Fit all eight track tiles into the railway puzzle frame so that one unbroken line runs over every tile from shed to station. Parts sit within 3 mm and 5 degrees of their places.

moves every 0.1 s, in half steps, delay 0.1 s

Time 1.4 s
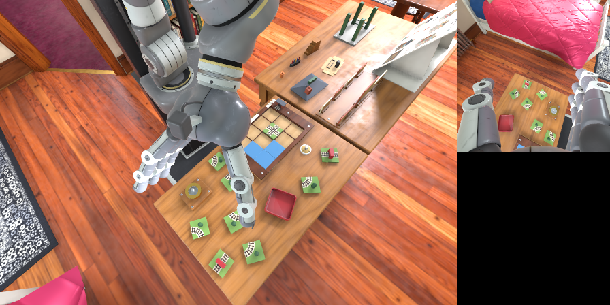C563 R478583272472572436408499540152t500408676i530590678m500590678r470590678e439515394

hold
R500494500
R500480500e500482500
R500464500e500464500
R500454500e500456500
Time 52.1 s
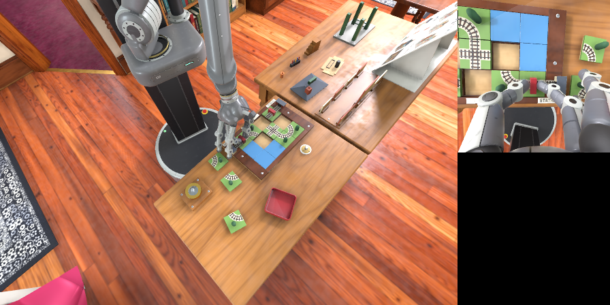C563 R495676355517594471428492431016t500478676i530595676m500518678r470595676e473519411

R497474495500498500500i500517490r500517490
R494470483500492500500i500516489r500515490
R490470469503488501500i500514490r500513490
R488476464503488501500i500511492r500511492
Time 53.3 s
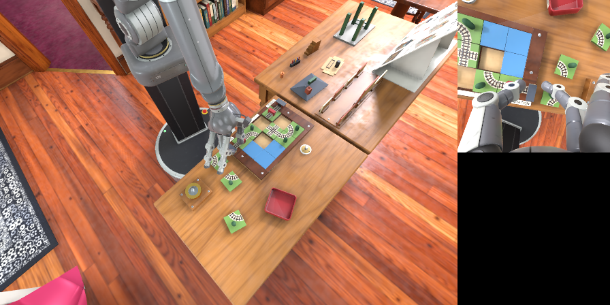C563 R489667339521594474443491419030t500472676i530623659m500526678r470625657e448512389

R487500468501490502500
R487498468501490502500
R488500466502490499500e446512455
R486500460502488499500
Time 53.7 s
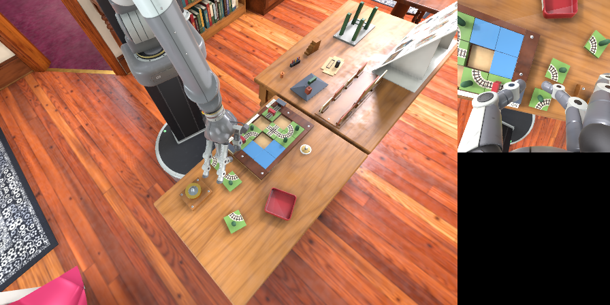C563 R487667332522595476449490414030t500472676i530622659m500526678r470625657e437513378

R483502455500484500500
R479504446500484500500e441522450
R481504445500484500500e442526452
R484506446500482500500e438532452
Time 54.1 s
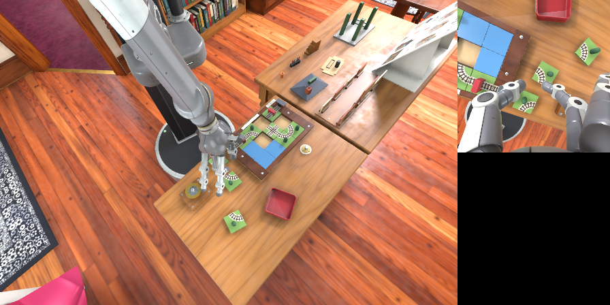C563 R483667322524595479459491409030t500472676i530622659m500526678r470625657e424518368

R482510451500482500500
R486512465500488500500
R493512481500494500500
R499510494
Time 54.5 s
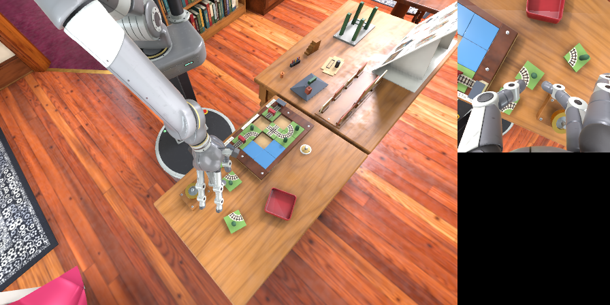C563 R479669311526595483470491405030t500472676i530622659m500526678r470625657e412526357

R499506498
hold
hold
hold
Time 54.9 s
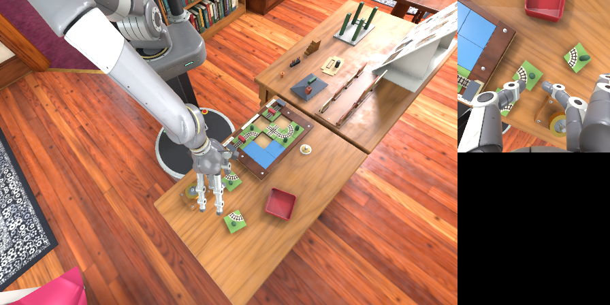C563 R479670311526595483471491405030t500472676i530622659m500526678r470625657e412526357

R508512498t500505500i500502498m500494500
R516524497
R518530496m500494500
R514528496t500505500m500494499
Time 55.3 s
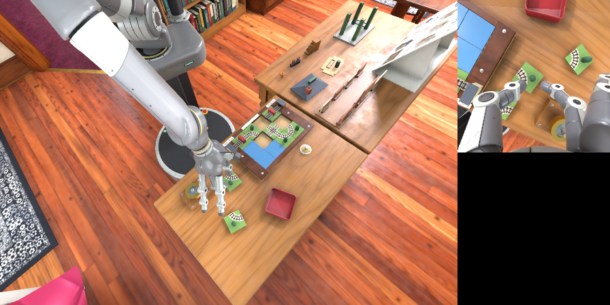C563 R481674311526595483471491405022t500476676i530622660m500521678r470625657e417528354

R508520498t500505500m500494500
R504512500m500494500
R502504499t500505500m500495500
Rt500501500m500498499
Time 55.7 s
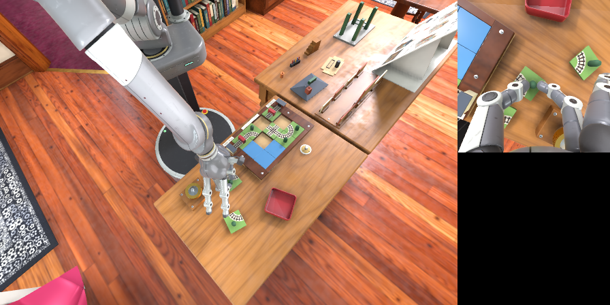C563 R483678310526595483471491405012t500480676i530621660m500516679r470625657e420530353

Rt500504498i500502498m500492496r500498502
Rt500508497i500498501m500486494r500493506
R501490502t500511495i500494505m500482492
R503476505i500493506r500493506
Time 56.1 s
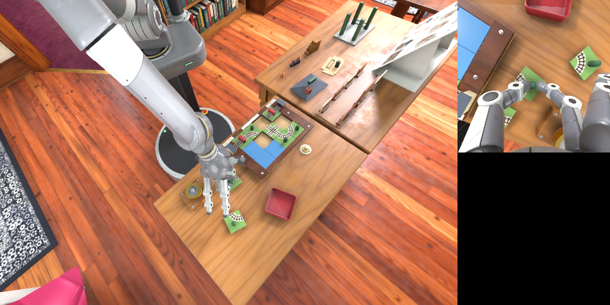C563 R483678310526595483471491405010t500481676i530618663m500514678r470621660e420530353

R513468518497498499500t500511496i500494504r500492506
R525468535496498500500i500495504r500492506
R542474551494496501500i500495503r500492506
R550480565494496501500i500494504r500492505e566466551
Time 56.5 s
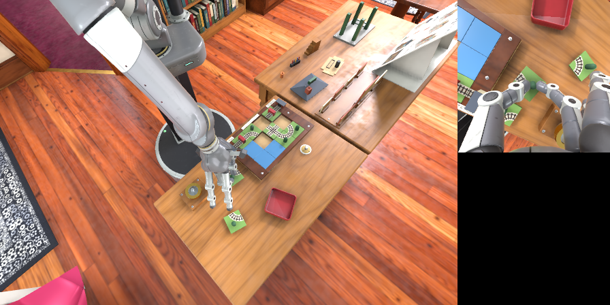C563 R487671315527594481472488405009t500481675i530610668m500514677r470612667e426523362

R547486562496496502500e563474550
R537492551496496502500i500495503r500497502e564480552
R537494547496496500500m500484493r500495502
R535496546
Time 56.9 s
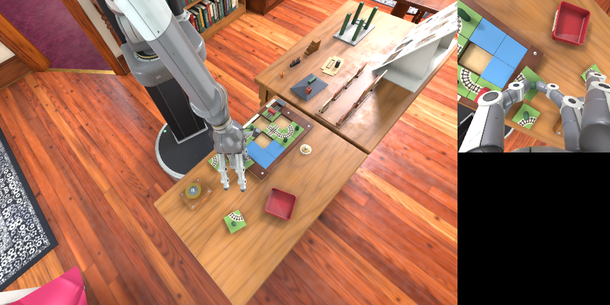C563 R497669328527594478475485404009t500481675i530604672m500514677r470606671e440517373

R531498543496498502500
R529498539496498502500i500498501r500495503
R533496542496498500500r500494503
R530498541496498500500
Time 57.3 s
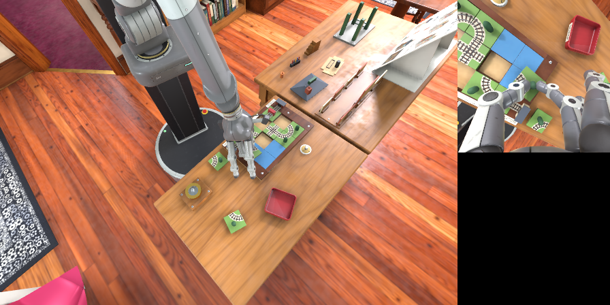C563 R504668336527593476477483404009t500481675i530603673m500514677r470601674e450516382

R530498541496496500500
R529500539i500498501
R529504539496498502500
R532508540496498502500
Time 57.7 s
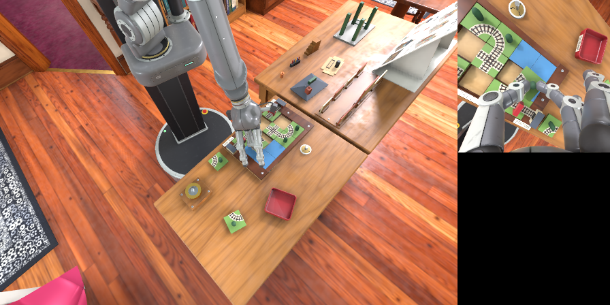C563 R510668345528593475479480404009t500481675i530601674m500514677r470595676e460515394

R527512534496498500500e538510544
R513514518e531512528
R505512506e523510516
R504508503e512506507
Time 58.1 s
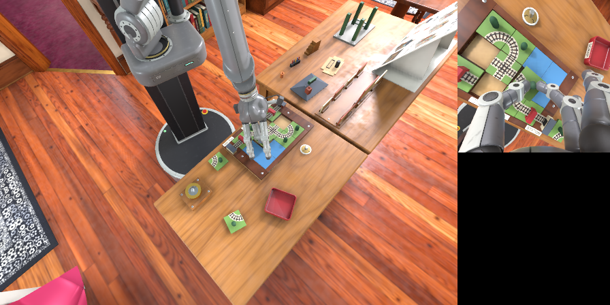C563 R516670352527592473480478405009t500481675i530600674m500514677r470595676e469518404

R500504500e505504502
Re501502502
hold
hold
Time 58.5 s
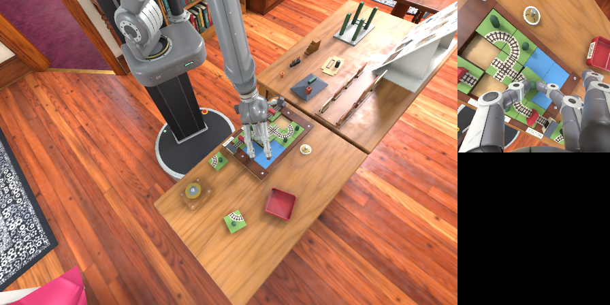C563 R516672352528592472480478405009t500481675i530600674m500514677r470595676e470519405

hold
R499504498505494502500
R499508498508490503500
R499508494508490503500
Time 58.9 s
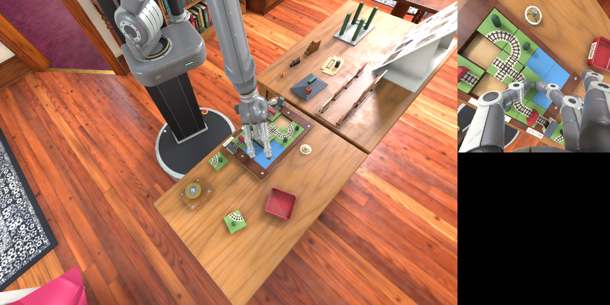C563 R516672352527593474482479404009t500481675i530600675m500514677r470595676e469519401

R500508500
R501508502502498499500
R500508504
R500506504
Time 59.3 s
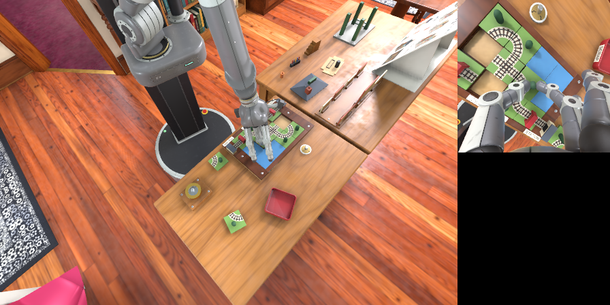C563 R516674352527594479487482403009t500481675i530600675m500514677r470595676e466519394

R499506503504500500500
R500506500509500500500
R498504496511500499500
R498504496511500499500
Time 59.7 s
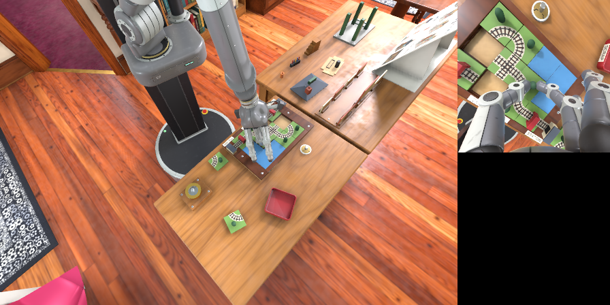C563 R516675352527595483486486402009t500482675i530600675m500514678r470595676e462520385

R500506496511500499500
R500506496511500499500
hold
hold
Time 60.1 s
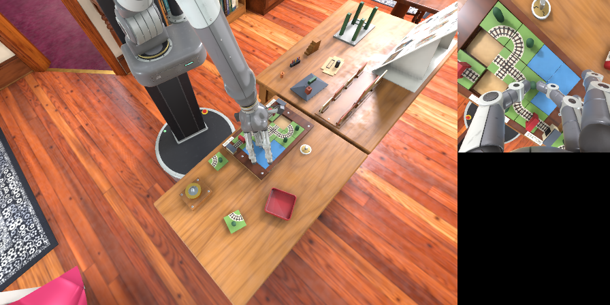C563 R516676352527596489486493401009t500482675i530600675m500514677r470595676e455522375

hold
hold
Rt500506498m500491497
R500498500t500501500m500499500
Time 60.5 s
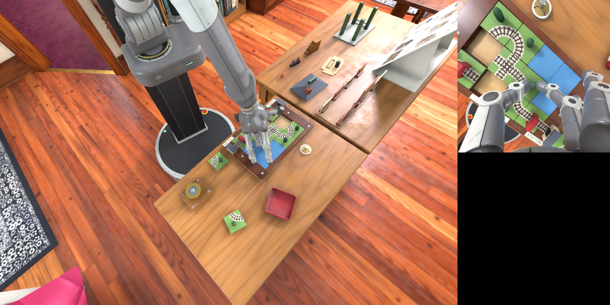C563 R516677352528596490486493401009t500482675i530600675m500514677r470595676e454523374

Rt500499500m500501500
R500498500t500497500m500502500
R500494500t500496499m500503499
R500490500t500492500i500506497m500508500r500507497
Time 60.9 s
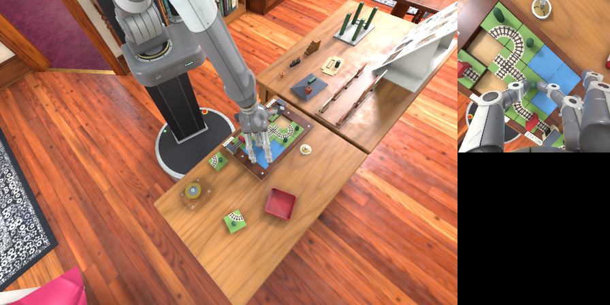C563 R516676352528596490486493401014t500479676i530600675m500516678r470595676e453522374

R498482496i500514491m500509500r500517491e478494490
R496476491i500518487r500520488e465492486
R488472475500498500500i500516488r500519487e449494475
R481472454500496500500i500512490e434502462
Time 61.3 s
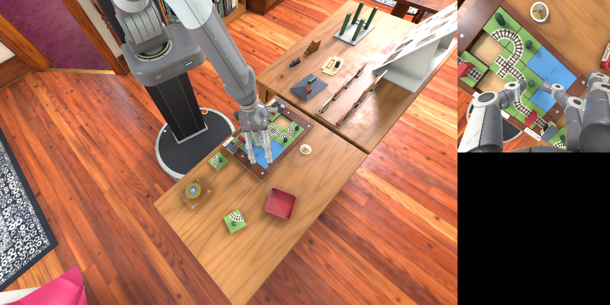C563 R516672351528596489486493401028t500473676i530611668m500524678r470609669e449521373

R471478428500496500500i500508494r500510492e426512451
R462488414500494500500e425522443
R460494406500494500500i500502498e425528443
R460498404500496500500e431534446
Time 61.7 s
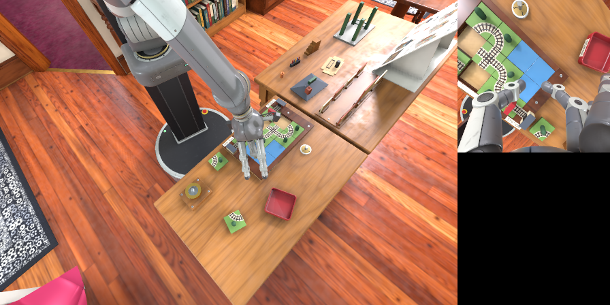C563 R509668336528596490490492401030t500472676i530624657m500526678r470623658e434523363

R459500407500496500500r500501499e435536451
R459502407498496501500i500505496e440536457
R460504406497496499500i500505496
R460504406499496498500
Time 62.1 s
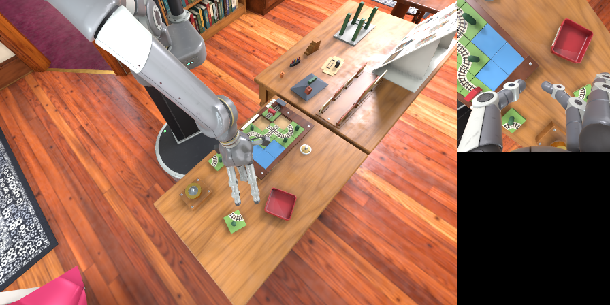C563 R499667313528596490494492401030t500472676i530621660m500526678r470625657e416533350

R460504406500496500500
R459504407498496501500
R460504406498496501500
R462506410498496501500
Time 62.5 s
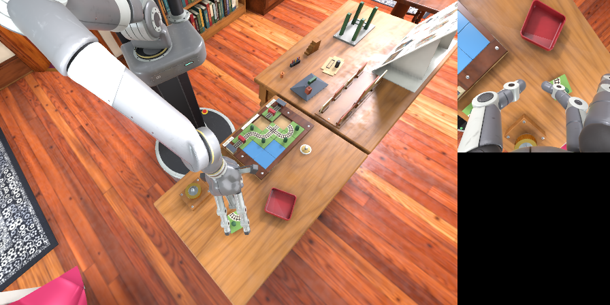C563 R490668292528596491497491400030t500472676i530625657m500526678r470625657e406543343

R466506423e476542476
R475504441497498499500
R484504461
R489504476
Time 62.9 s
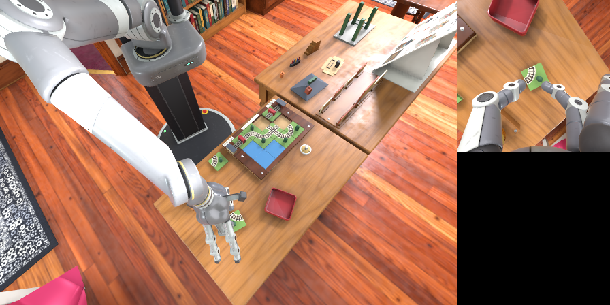C563 R483669276529595491500491400030t500472676i530625657m500526678r470625657e402551339

R494502487498500501500
R497502495
hold
hold
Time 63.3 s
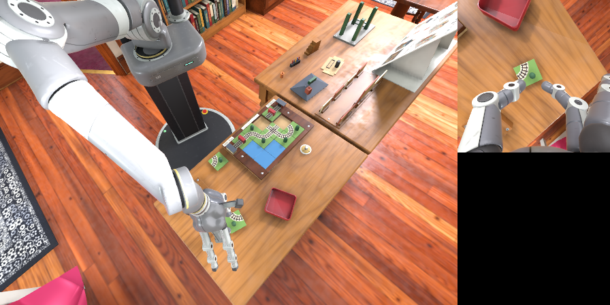C563 R482670273528595491500490400030t500472676i530625657m500526678r470625657e402552338

hold
R509512500t500504500m500496500
R518524500t500505500m500495500
R520532500t500505500
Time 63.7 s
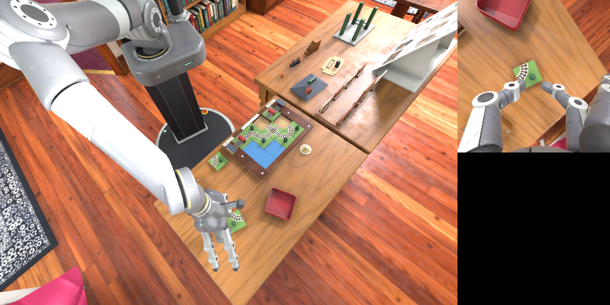C563 R484673274528595491500490400025t500474676i530625657m500523678r470625657e404553337

R515528500t500505500m500495500
R507520501t500505500m500495500
R504514500t500505500m500495500
Rt500505500m500495500
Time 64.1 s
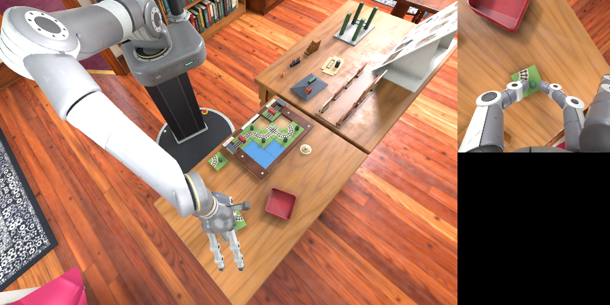C563 R486678274528595491500490400014t500480676i530625657m500518678r470625657e406556335

Rt500505500m500495500
Rt500502499m500497499
R498498501t500505498i500498502m500491496r500497503
R499488503t500509496i500494505m500484493r500493506
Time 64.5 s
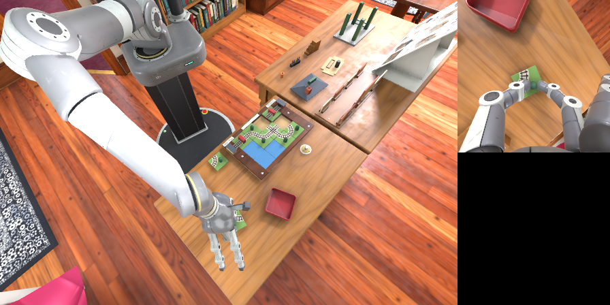C563 R486678274528595491500490400011t500481676i530624657m500516678r470625657e406556336

R503474505500502500500t500511495i500492507m500483492r500493506
R508464521500508500500t500512495i500492506m500483493r500492506
R512462539500516500500i500492506r500492506
R517466560498524501500i500492506r500492506e523432540
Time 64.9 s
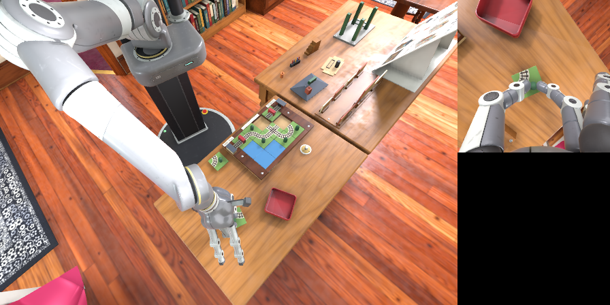C563 R487672277528595489495490401009t500482675i530616664m500515677r470616664e406552338

R521474578496530502500i500492505r500492505e543424549
R524480588497532504500i500492505r500492505
R525484590499532503500i500493504r500492505
R525488592499532503500i500492504r500492505
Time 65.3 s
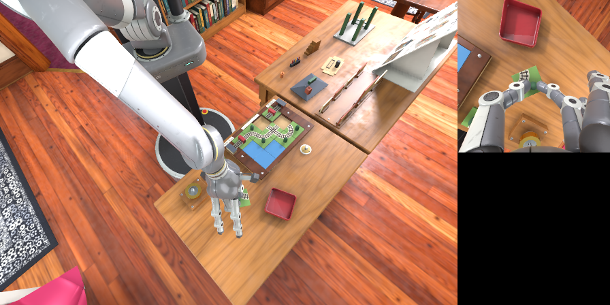C563 R492666296523595480470487405009t500482675i530606671m500515677r470606671e420531352

R525492590497532504500
R525492590497530504500i500494503
R525492587499530503500i500494503e571462571
R523494586499530503500e562472566
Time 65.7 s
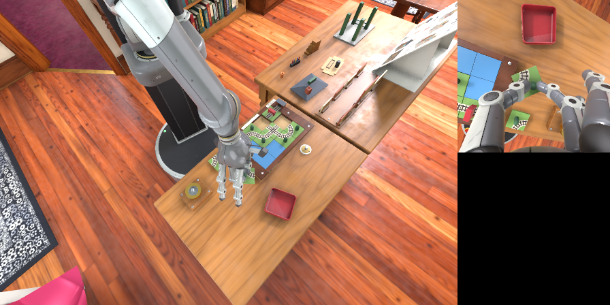C563 R498665316516595474449485415009t500482675i530599675m500515677r470600674e438520368

R525496586499528503500e560478567
R526498589497530504500e556482567
R526498594497530504500
R526498594499532503500
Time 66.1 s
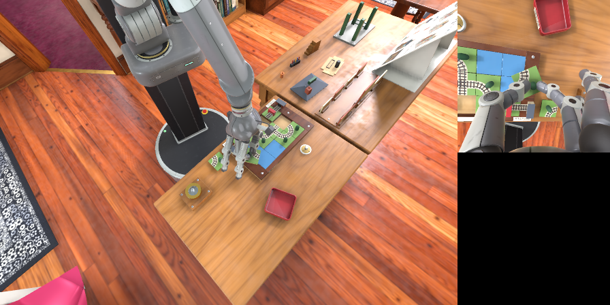C563 R503664336508595470431483429009t500482675i530596676m500515677r470600675e450515383

R526498594500532504500
R528500593500532504500
R529502595500532504500
R527506591500532504500
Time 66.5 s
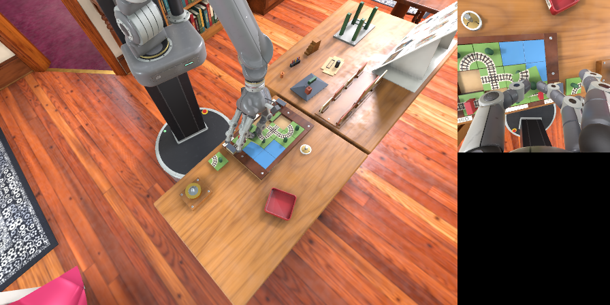C563 R509664354499595468418481446009t500482675i530595676m500515677r470600675e457515391

R525510587500534504500
R520516577500530504500
R516524557501520502500
R511526537501514502500e539516531
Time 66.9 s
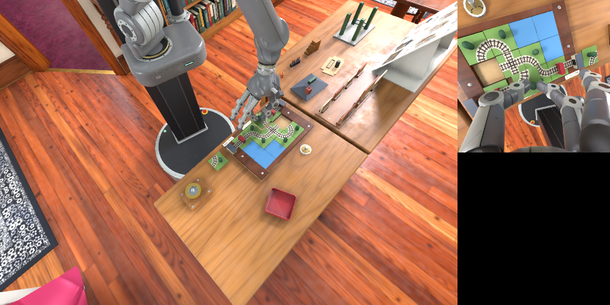C563 R514667373488594469408478468009t500482675i530595676m500515677r470600675e468519399

R506522517e533512538
R503518507e520508524
R500510500
R499504498
